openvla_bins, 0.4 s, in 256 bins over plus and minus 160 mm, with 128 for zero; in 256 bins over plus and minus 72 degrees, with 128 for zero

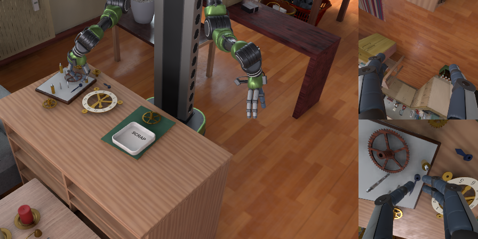R -492 -206 1998, -4 75 66, 99 10 -5, 15, tips 0 -17 146, 12 16 147, -12 15 146. L 309 -39 1585, 11 96 25, 47 -28 84, 126, tips 0 75 145, 12 -74 147, -12 -74 147. Base. Camera 2073, 4 -74 -67

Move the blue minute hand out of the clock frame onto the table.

124 144 143 128 130 129 30 128 128 128 128 128 128 128 128 128 128 128 128 128 128 128 255 128 128 128 128 128 128 128 128 128 128 128 128
